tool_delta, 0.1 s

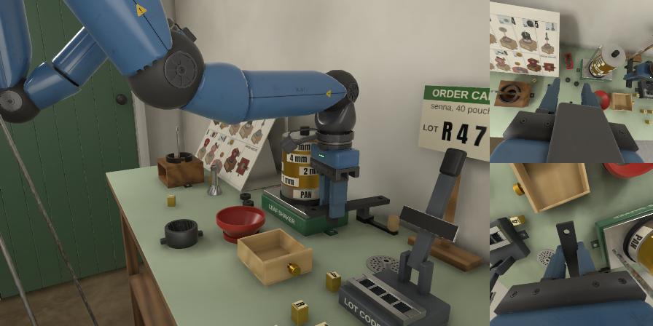R 165 269 634, 2 100 0, -31 0 95, 25. L -98 25 878, 62 74 27, 39 1 -92, 44. Base. Camera 361, 0 27 96, 100 2 0

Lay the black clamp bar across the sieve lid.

R493507450500498515475 L500500500 B500500500
